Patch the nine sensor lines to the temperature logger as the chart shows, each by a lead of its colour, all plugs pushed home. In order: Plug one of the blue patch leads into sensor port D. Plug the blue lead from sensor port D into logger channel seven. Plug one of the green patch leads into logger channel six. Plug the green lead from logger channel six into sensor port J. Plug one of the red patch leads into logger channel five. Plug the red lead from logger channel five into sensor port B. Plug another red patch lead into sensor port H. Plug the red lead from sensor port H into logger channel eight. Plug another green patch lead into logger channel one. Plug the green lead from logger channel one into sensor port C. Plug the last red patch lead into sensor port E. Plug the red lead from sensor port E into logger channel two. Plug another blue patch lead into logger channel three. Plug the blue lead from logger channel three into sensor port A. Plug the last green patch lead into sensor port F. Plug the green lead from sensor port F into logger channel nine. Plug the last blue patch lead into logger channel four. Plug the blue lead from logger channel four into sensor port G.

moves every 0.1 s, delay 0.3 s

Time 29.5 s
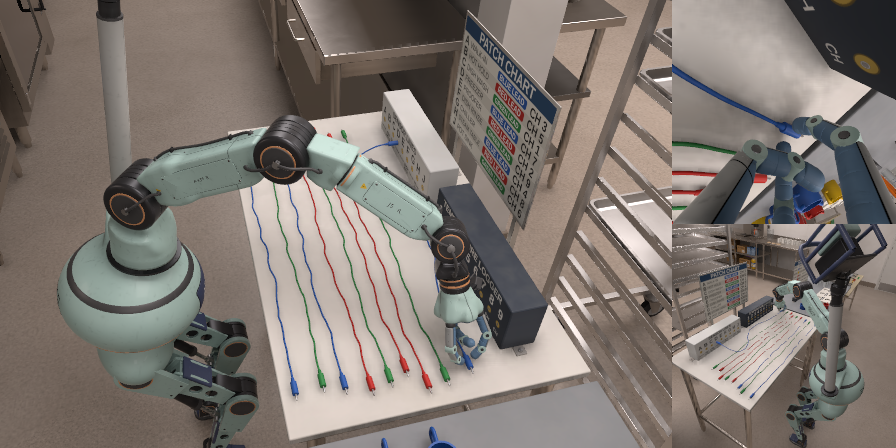C543 R567759426518590461539457419029t500528603i517509647m483509646e480667475

R500502500
R500502500
R500503500
R500500500m501500501
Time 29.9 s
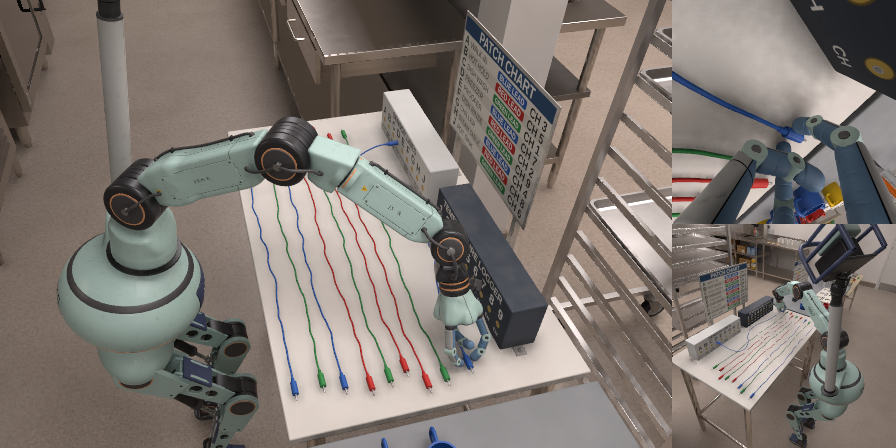C543 R567760426519590461539457419029t500528602i516509647m483509646e480668475

Rm502500502
Rm502500501
hold
hold
Rm499499499
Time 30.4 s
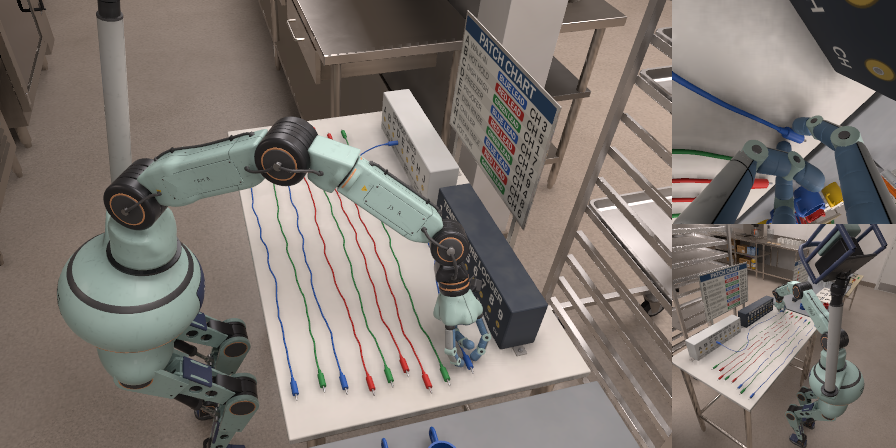C543 R567760426519590461539457419028t500528602i517510647m484510647e480668475

Rm498499498
R500500500m498498498
Rm497498498
Rm499500500
Rm501501501
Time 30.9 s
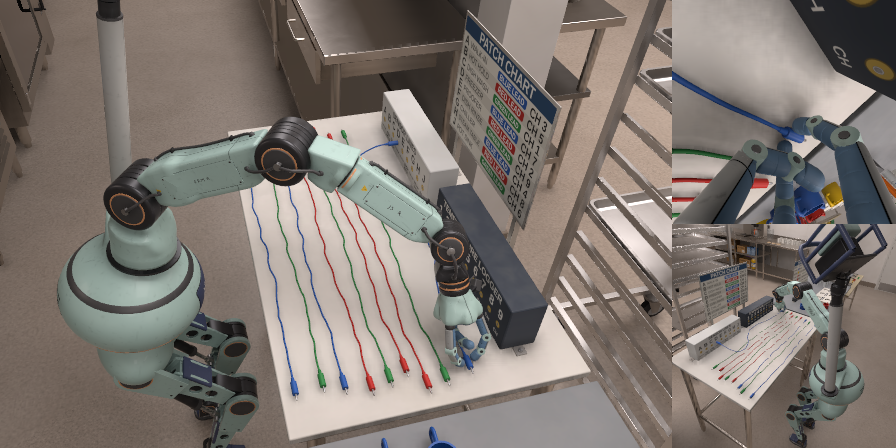C543 R567760426518590461539457419028t500528603i516510647m484509646e480668475

hold
Rm501501501
Ri486492494m513493495
Ri484491491m516491491
Ri484491490m516491491
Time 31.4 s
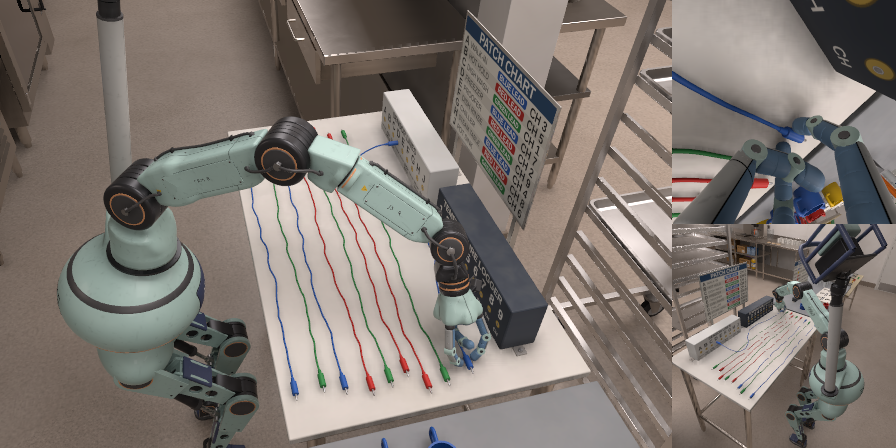C543 R567760426518590461539457419028t500528602i516509647m483509646e480668475

Ri484493490m516493490
Ri482496489m518496489
Ri481499489m518497489
Rt500500499m518498490
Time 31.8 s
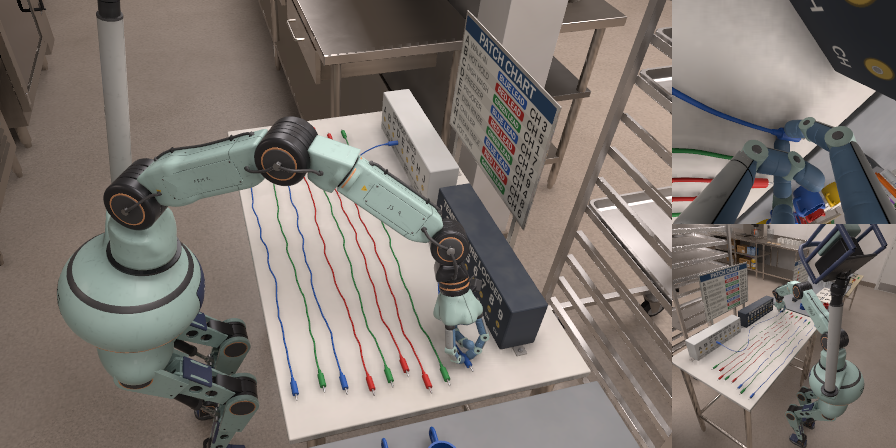C543 R567760426518590461539457419018t500528602i510502643m488503643e480668475

Rt500500498
hold
hold
hold
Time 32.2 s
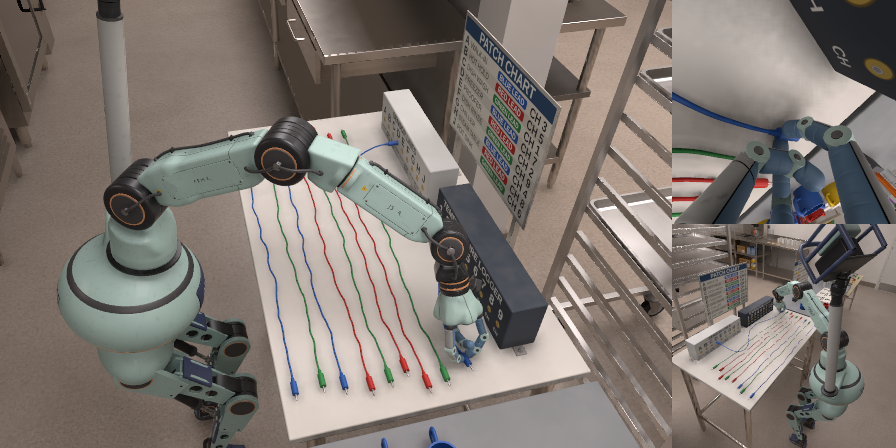C543 R567760426518590461539457419017t500528601i510501642m489502643e480668475

R500491499500499500500
R500480499500498500500
R499472500500497500500
R499468501500496500500
R499466502500494500500
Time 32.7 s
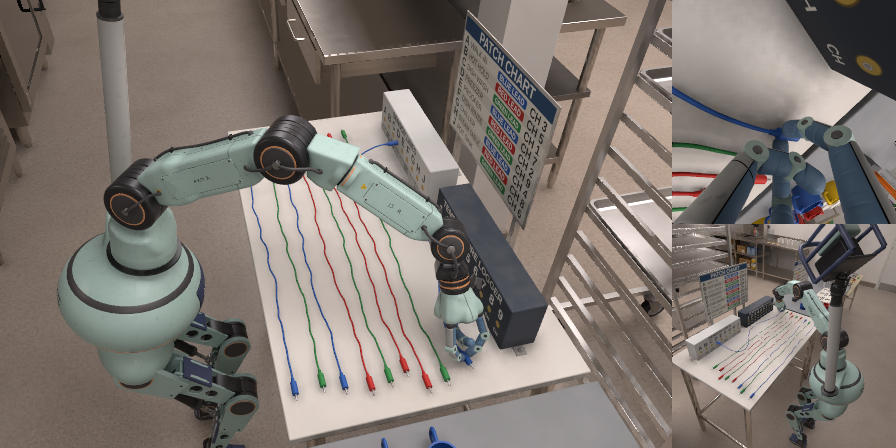C543 R567755426519590461540457419017t500528601i510501642m489502643e479665475

R498470505501491500500
R497482509500486500500
R496494512500483500500
R496499513500482500500
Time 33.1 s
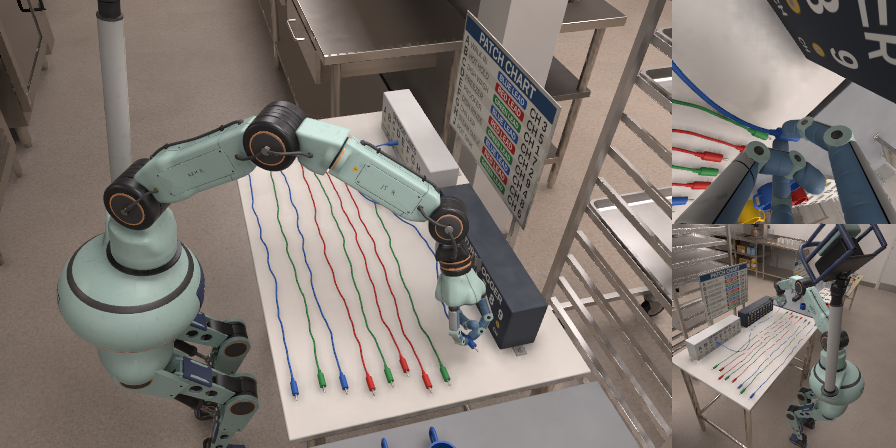C543 R567742427523590464548457423017t500528601i510501642m489502643e474657476

R495500513500483501500
R495500513500482501500
R495500513500482500500
R495500513501482500500
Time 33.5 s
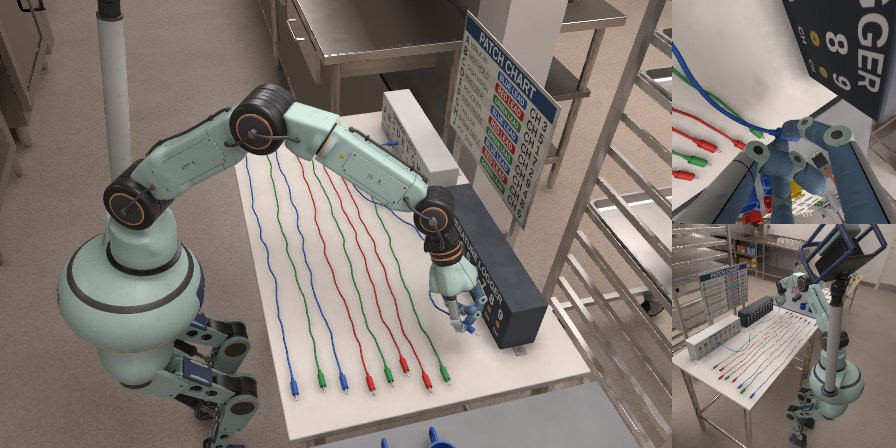C543 R565740433531590470566457439017t500528601i510501642m489502643e470651478

R495500513501482500500
R496500513500482500500
R496500513500482500500
R496500513500481500500
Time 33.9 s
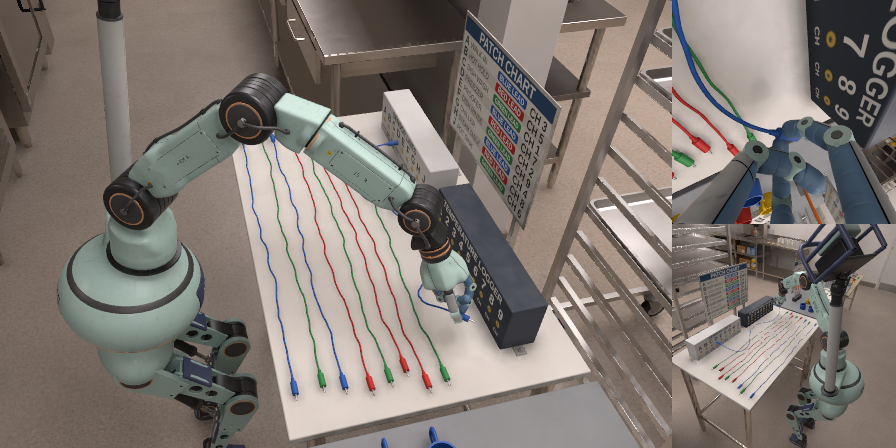C543 R563740439538590481580457459017t500528601i510501642m489502643e466646479

R495501513500481500500
R495500513501482500500
R496500513501482500500
R496501513500482500500
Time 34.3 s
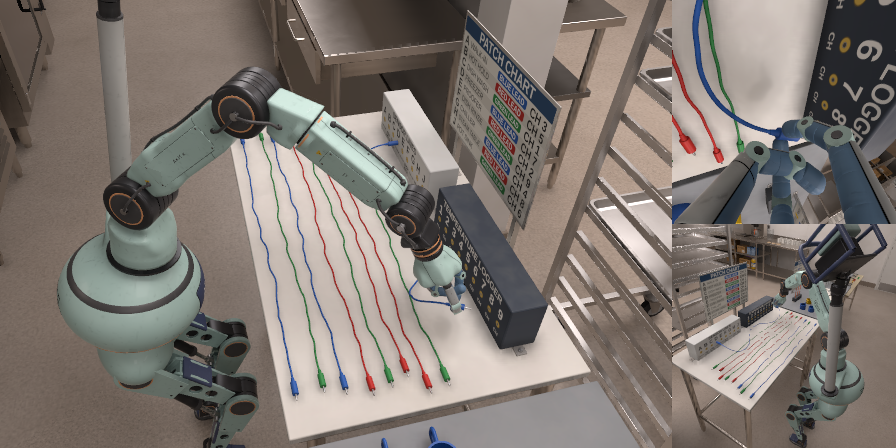C543 R562740445542590492589457483017t500528601i510501642m489502643e463644479

R499502512500482500500
R506507512500483501500
R514513511500486501500
R516514508500491500500
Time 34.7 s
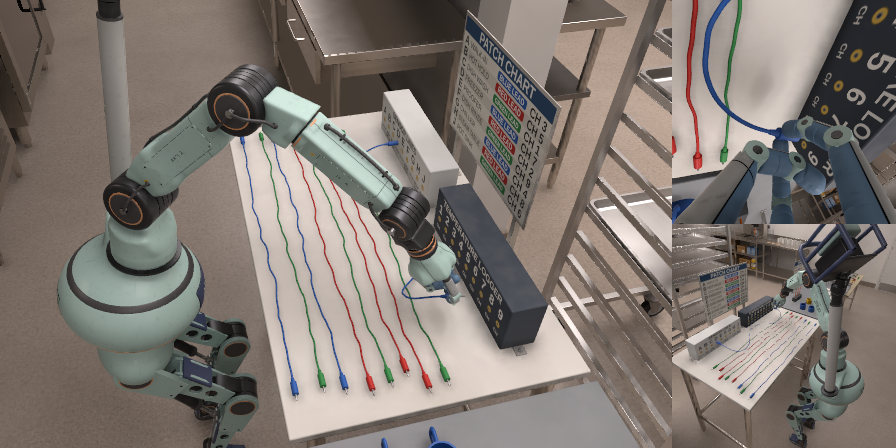C543 R560740451543590504590457508017t500528601i510501642m489502643e462643479

R514511504500495500500
R508506502
R502502501501499499500
hold
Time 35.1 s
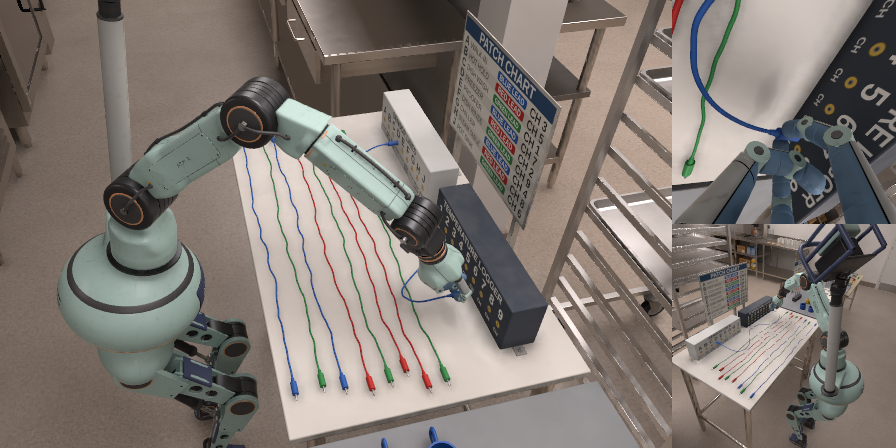C543 R566746455541591510588458521017t500528601i510501642m489502643e468650477

hold
R504503501499500500500
R509506502
R510506502499501501500
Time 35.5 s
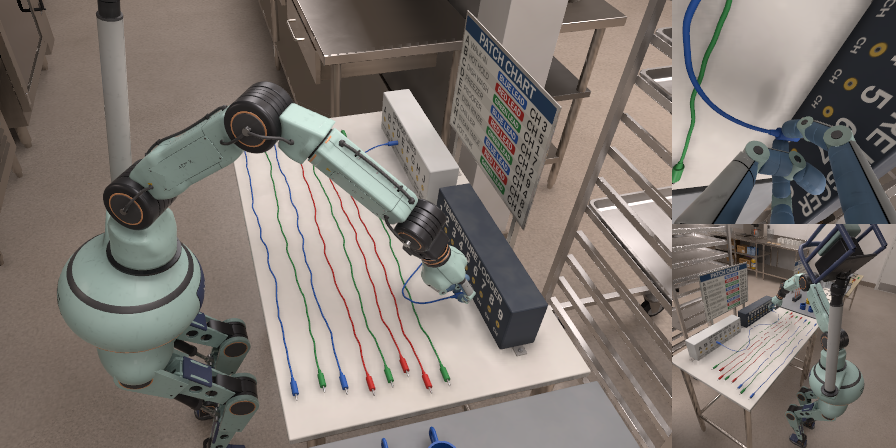C543 R567746455542590511588457522017t500528601i510501642m489502643e469650477

R508504502
R507501502
R506500501
R505500501
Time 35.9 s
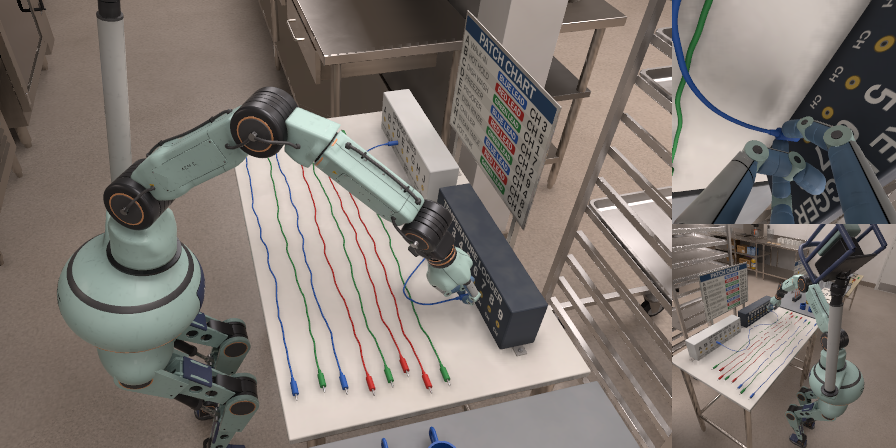C543 R571749456541591510588458522017t500528601i510501642m489502643e471654477

R506499502
R507499502
R506500502
R505500501
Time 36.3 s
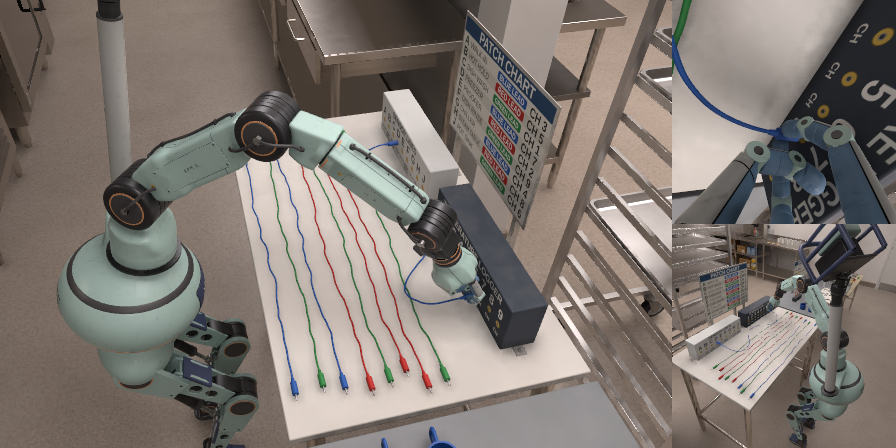C543 R573748456541591510588458522017t500528601i510500642m488501642e473655477

hold
R500500500
R499501500
hold
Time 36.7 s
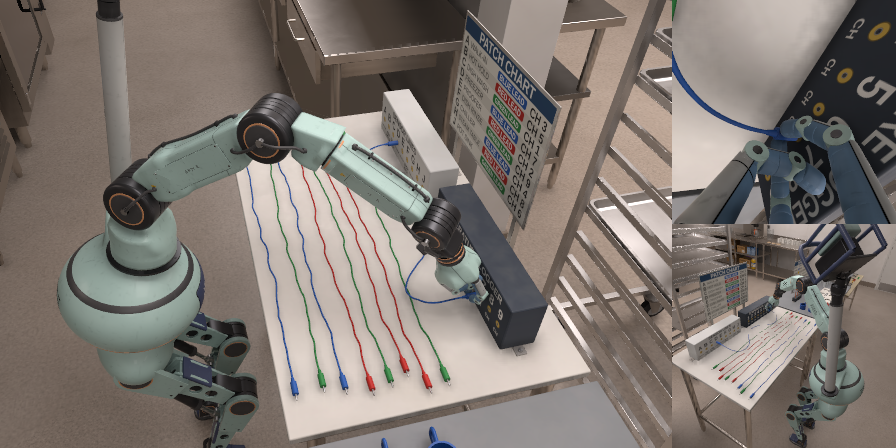C543 R574748456541591510588458522017t500528601i510499641m488500642e474656477

hold
hold
Ri508504499m492504499
hold
Ri508504499m492504499
